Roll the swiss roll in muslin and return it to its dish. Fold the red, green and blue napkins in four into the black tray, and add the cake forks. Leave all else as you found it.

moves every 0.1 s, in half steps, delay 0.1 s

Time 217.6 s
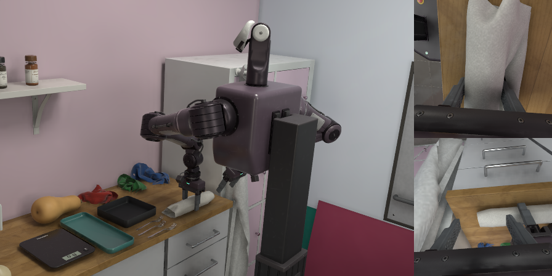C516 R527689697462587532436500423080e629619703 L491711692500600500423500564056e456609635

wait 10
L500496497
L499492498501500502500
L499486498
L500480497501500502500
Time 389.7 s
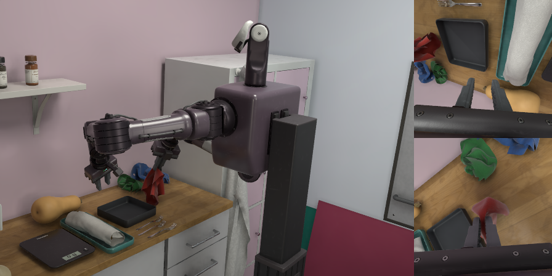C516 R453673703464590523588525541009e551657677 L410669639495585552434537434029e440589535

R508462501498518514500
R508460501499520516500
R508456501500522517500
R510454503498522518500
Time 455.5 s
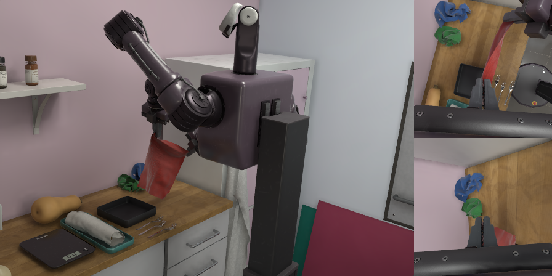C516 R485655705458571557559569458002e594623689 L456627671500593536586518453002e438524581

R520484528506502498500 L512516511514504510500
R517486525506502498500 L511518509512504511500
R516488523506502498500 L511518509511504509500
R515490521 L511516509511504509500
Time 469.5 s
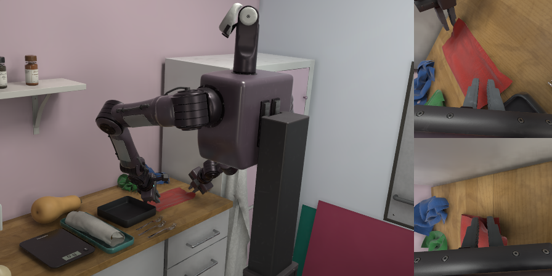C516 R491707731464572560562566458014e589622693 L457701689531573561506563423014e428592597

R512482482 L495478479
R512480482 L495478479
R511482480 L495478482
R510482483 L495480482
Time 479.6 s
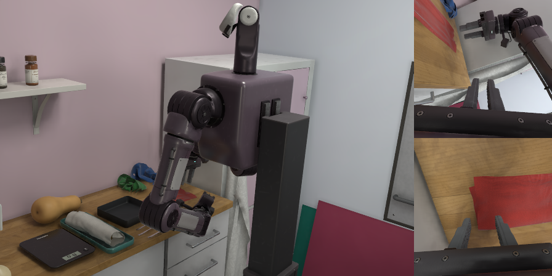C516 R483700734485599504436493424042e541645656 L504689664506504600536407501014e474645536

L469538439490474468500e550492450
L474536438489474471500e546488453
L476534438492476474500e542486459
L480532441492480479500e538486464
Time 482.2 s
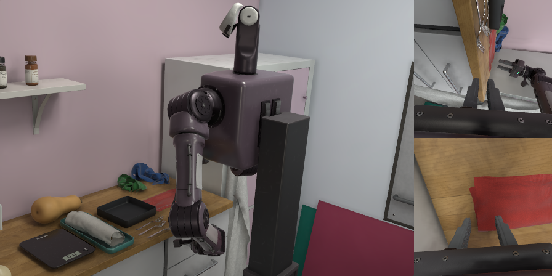C516 R483702734485599504436493424042e541645656 L494705636475521595495402520014e492638517

R500524500
R500524500
R502522499
R500518497
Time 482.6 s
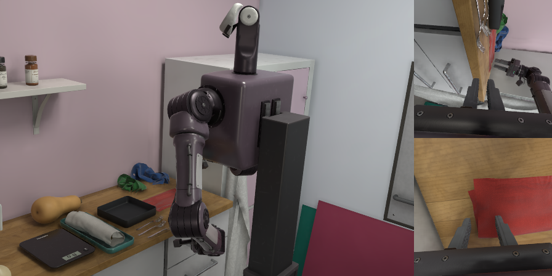C516 R483707734485599504436493424042e540645656 L494705636475521595495402520014e492638517

R500514497
R502510499
R502508499
R502506499
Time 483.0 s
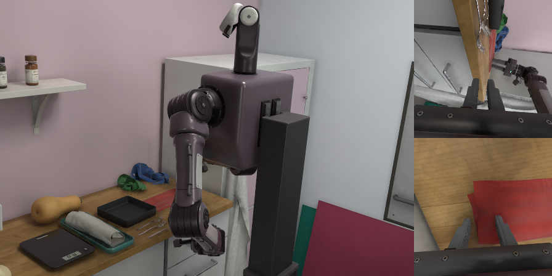C516 R483711734485599504436493424042e540645656 L494705636475521595495402520014e492638517

R502504499
R502506499
hold
hold
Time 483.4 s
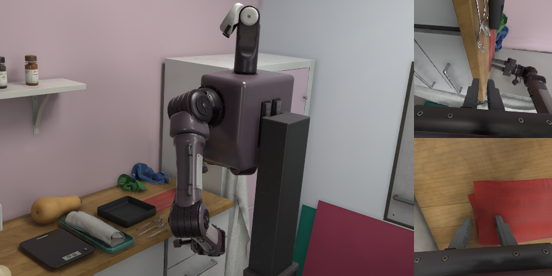C516 R483711734485599504436494424042e540645657 L494705636475521595495402520014e492638517

hold
R502506499498500501496
R500506497
hold
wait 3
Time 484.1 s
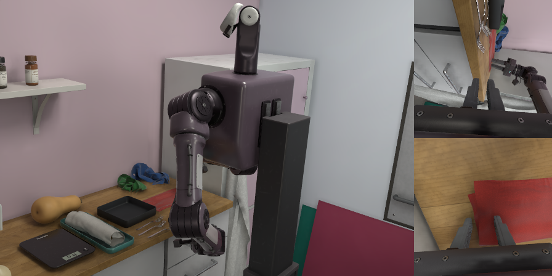C516 R483711734485599504435494424038e540645657 L494705636475521595495402520014e492638517

R499506496500500500496
hold
R498506494498498501495
hold
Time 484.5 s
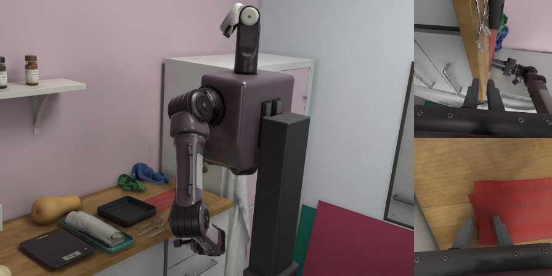C516 R483711734486599505435494424030e540645657 L494705636475521595495402520014e492638517

R496506491498498501496
hold
R495504489498500501493
R494504487
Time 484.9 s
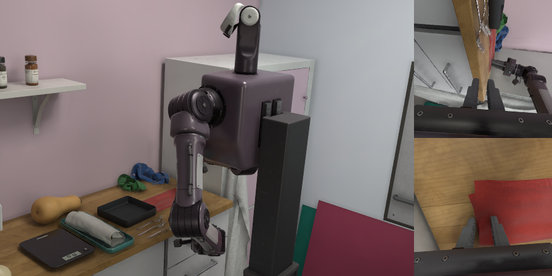C516 R483712734486599505436494424020e540645657 L494705636475521595495402520014e492638517

R493504490498500501497
R493504490
R496504491500498503496
R496504491
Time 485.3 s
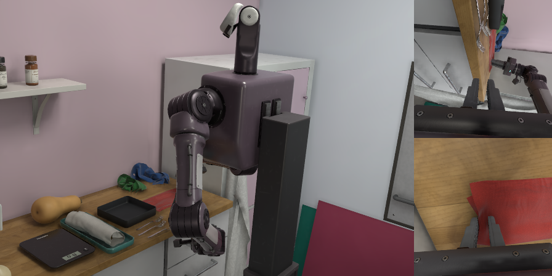C516 R482712733486599504436494424013e540645656 L494705636475521595495402520014e492638517

R498504494498500501495
R498504494
R499504496500500500497
R500504493
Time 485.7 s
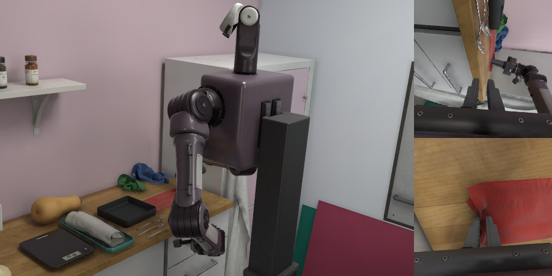C516 R481711732485599504436493423008e539645656 L493705636475521595495402520014e492638517

R500504493
hold
R499504496500500500497
hold
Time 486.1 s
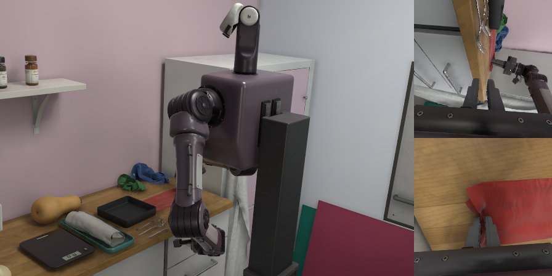C516 R481711731485599504436493423006e539645655 L494705636475521595495402520014e492638517

hold
R502504496
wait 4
R499500496
R499496496
R499488496502500499500
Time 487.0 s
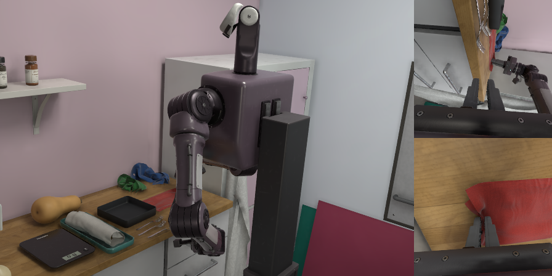C516 R480711731485599504436493423006e539645655 L494705636475521595495402520014e492638517

R498480494506502498500
R498476494506502498500
R497476492506500498500
R494476492507500500500
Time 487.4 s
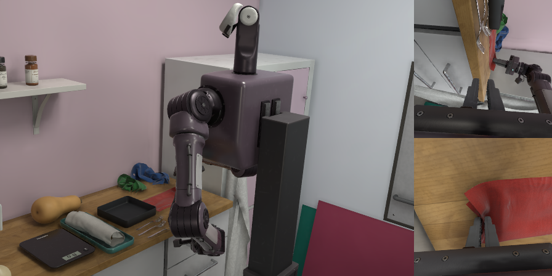C516 R480707730486599508435497424006e542646654 L494705636475521595495402520014e492638517

R496478491506500498500
R494478492506500498500
R493480490506500498500
R490480485506502498500
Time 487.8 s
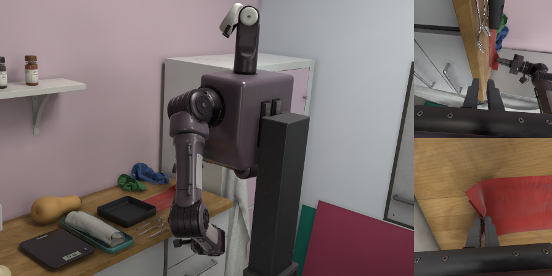C516 R478703729487598512435501424006e545647654 L494705636475521595495402520014e492638517

R489480484508502497500
R490480482508500497500
R487480482506500498500
R486480480506500498500
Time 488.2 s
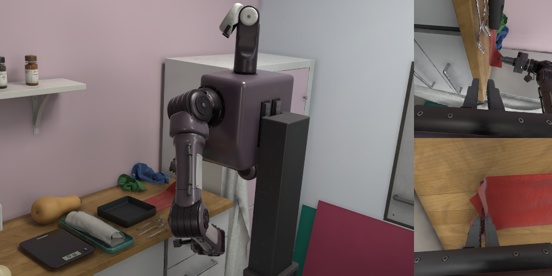C516 R476699725489598518435506424006e548647655 L493705636475521595495402520014e492638517

R485482481508500497500
R486486480507502495500
R483486480507502495500
R483488480508500497500
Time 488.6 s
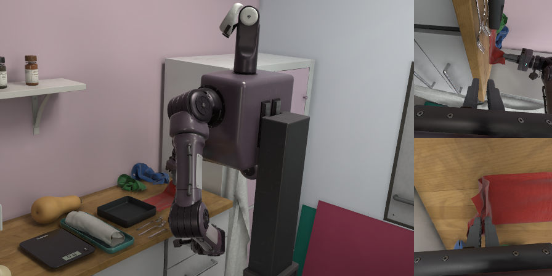C516 R472696721492597523435512425006e551647658 L493705636475521595495402520014e492638517

R483492480508500497500
R485496479508500497500
R485498479508500497500
R485498479509502496500
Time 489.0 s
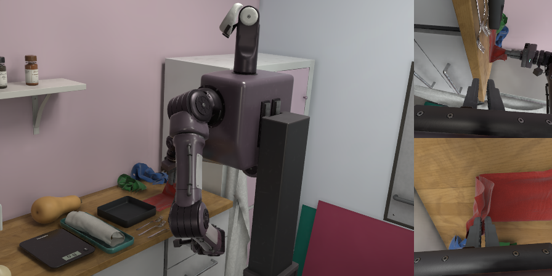C516 R469694717494596529435518426006e552646663 L493705636475521595495402520014e492638517

R484500477509502496500
R482500478508500497500
R482500478507500495500
R485500479508502494500
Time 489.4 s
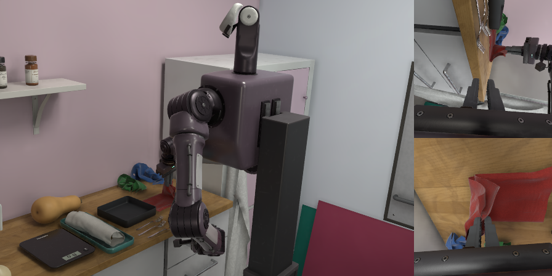C516 R465694712497594535435525428006e551644668 L493705636475521595495402520014e492638517

R485500479509502496500
R485500479508500497500
R485502479507500495500
R486504480505500494500
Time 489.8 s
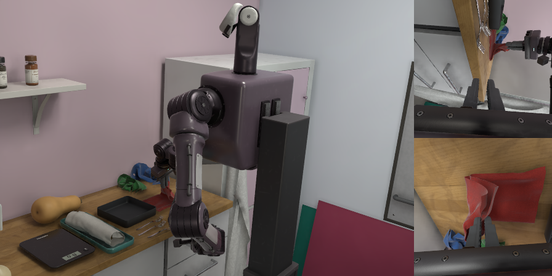C516 R461694708501591541435532431006e547642672 L493705636475521595495402520014e492638517

R486504480505500494500
R487506482507500495500
R487510482507500495500
R489512484505498494500
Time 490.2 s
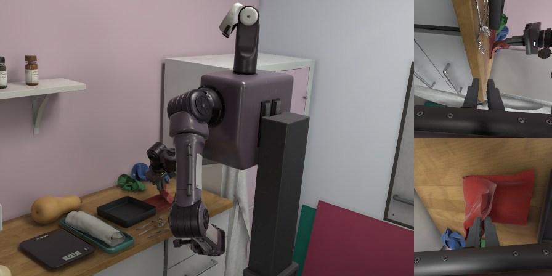C516 R458696704505589545437538432006e542640674 L493705636475521595495402520014e492638517

R487512485504498495500
R489514484505500497500
R490514485507500495500
R492512489504498495500
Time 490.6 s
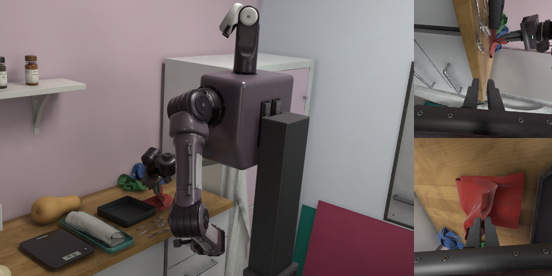C516 R454700700509586550439544434006e535638672 L493705636475521595495402520014e492638517

R493512490504498495500
R493512490505500497500
R493512490505500497500
R496512491505500497500
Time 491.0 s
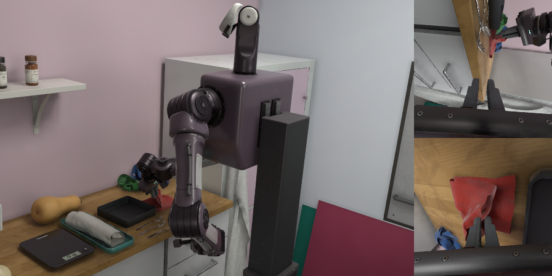C516 R452703698512584553441549435006e530637670 L493705636475521595495402520014e492638517

R497512492504500495500
R497510492502498496500
R497510492503498498500
R499508496
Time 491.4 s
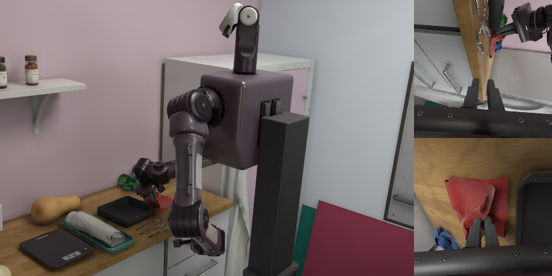C516 R451705697514582555443552436006e528637668 L493705636475521595495402520014e492638517

R499504496502500499500
hold
hold
hold
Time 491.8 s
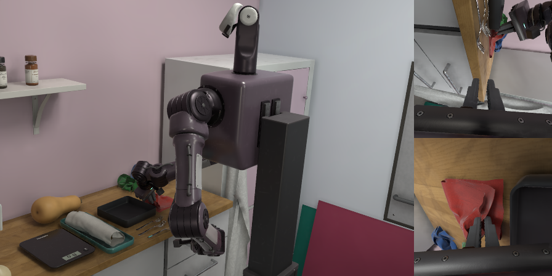C516 R450707696515581556444554437006e526636667 L493705636475521595495402520014e492638517

hold
hold
R504498502
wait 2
R503500500
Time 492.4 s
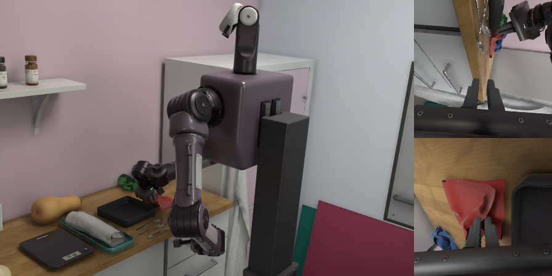C516 R451707696515581556444554437006e526636667 L493705636475521595495402520014e492638517

hold
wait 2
R502496499500500500510
R502496499500500500506
R500494497
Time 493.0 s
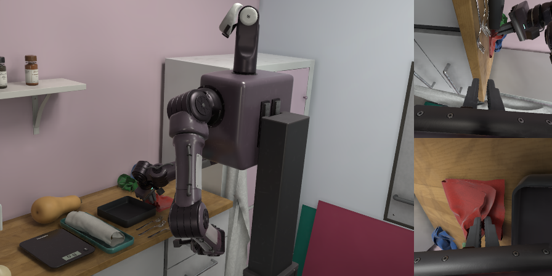C516 R451707696515581556444554437006e526636667 L493705636475521595495402520014e492638517

R499494496500500500512
R499494496
R499492496
R499490496
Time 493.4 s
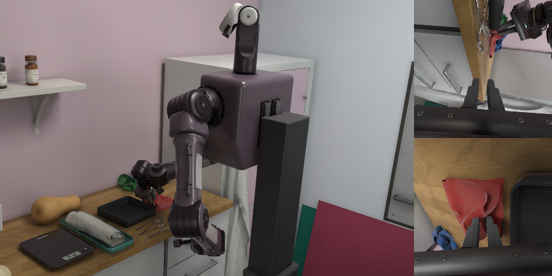C516 R450706695515581556444554437012e526636667 L493705636475521595495402520014e492638517

R499490496
R500486497498500501500
R499482498498500504500
R500480500496500505500
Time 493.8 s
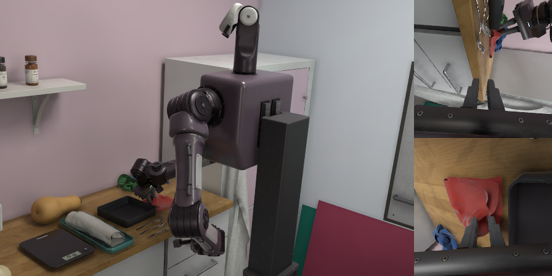C516 R449704695515582556444553437018e526636668 L493705636475521595495402520014e492638517

R502478499493500505500
R501474502493500507500
R501472502491500509500
R500472500490500510500
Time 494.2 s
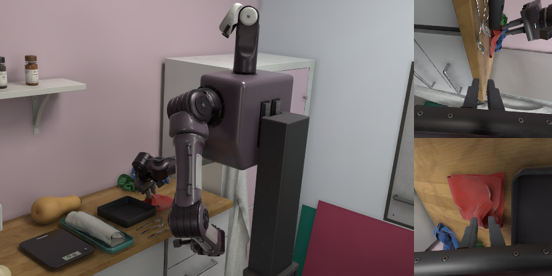C516 R449698695510585552442547434018e530637671 L493705636475521595495402520014e492638517

R500472500490500510500
R499474498491502509500
R499476498491502509500
R498478501493500507500
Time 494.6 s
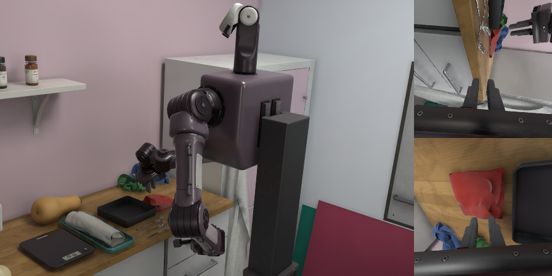C516 R449693695505589545439539431018e533638671 L493705636475521595495402520014e492638517

R500482500495500506500
R502488499493500505500
R502492499
hold
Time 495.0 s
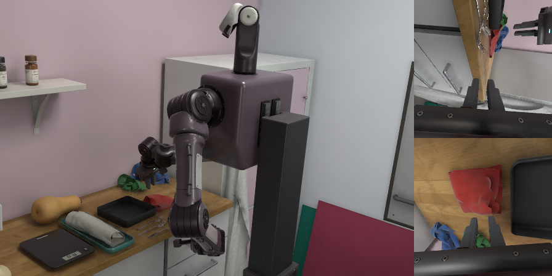C516 R448689695501591540437532429018e535639671 L493705636475521595495402520014e492638517

R500496500
hold
hold
R499502506498500504509
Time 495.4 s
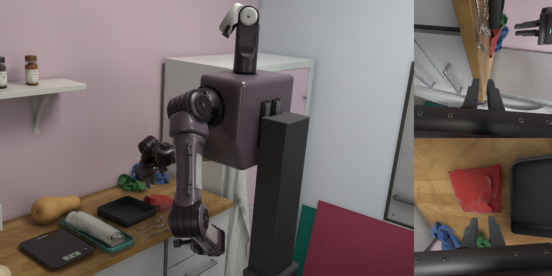C516 R448689695501592540437531429018e535639671 L493705636475521595495402520014e492638517

R495504513496500505517
R490510524493498505500
R485514535491498509525
R483518541488500511500
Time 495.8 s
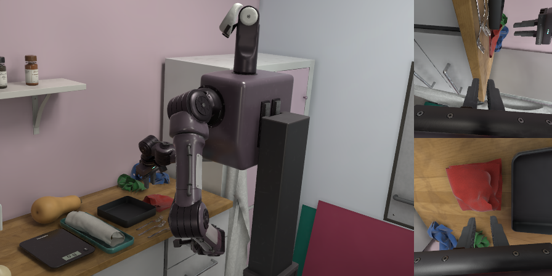C516 R446690698498593537436527428032e535640668 L493705636475521595495402520014e492638517

R482520547488500511509e473500465
R483522546488498511500
R483522541488498511508
R487522534490500510500
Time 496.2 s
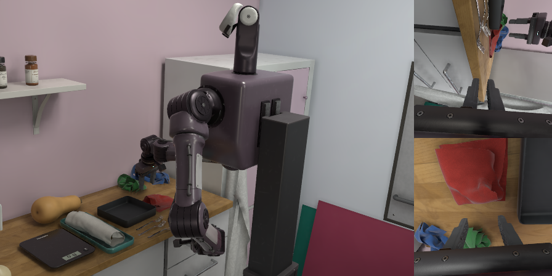C516 R442695708490595528435515426052e530640662 L493705636475521595495402520014e492638517

R494520526492500510500
R499520520495498506500
R502520513495498503500
R502518510495500503500
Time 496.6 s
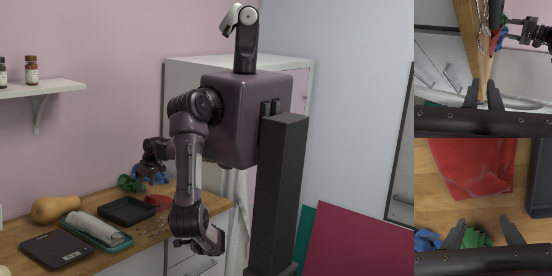C516 R439701715484597521435506424060e526638659 L493705636475521595495402520014e492638517

R503520508495500503500
R503522505495500503500
R503520505497500502500
R504518502
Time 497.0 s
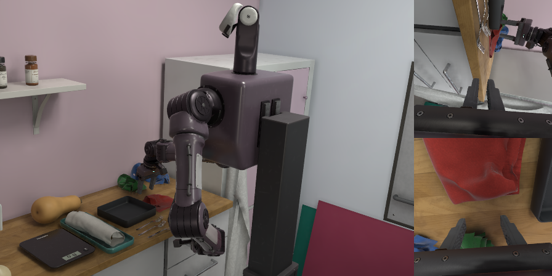C516 R440706716482597517435501424060e524637659 L493705636475521595495402520014e492638517

R504516502498500501500
R504514499
R503512498
R507508495
